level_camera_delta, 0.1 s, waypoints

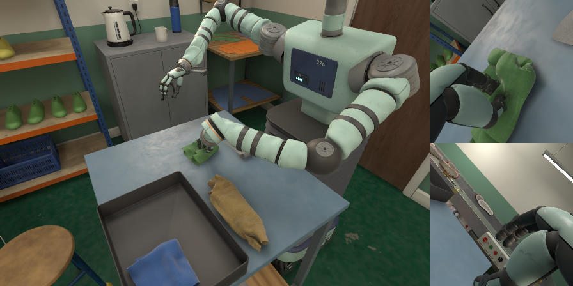R -180 414 867, -30 85 -44, -48 -53 -70, 50, tips 13 8 105, 18 70 105, 4 71 105. L -31 561 671, 0 100 0, 46 0 -89, 18, tips 17 -55 93, 18 -84 106, 4 -87 105. Base. Camera 576, -1 60 80, 100 1 0

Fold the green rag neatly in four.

R500500500500499500499t500501500i500499500m500499500 L500475500500500500499t500500500i500497499m500499500 B500500500
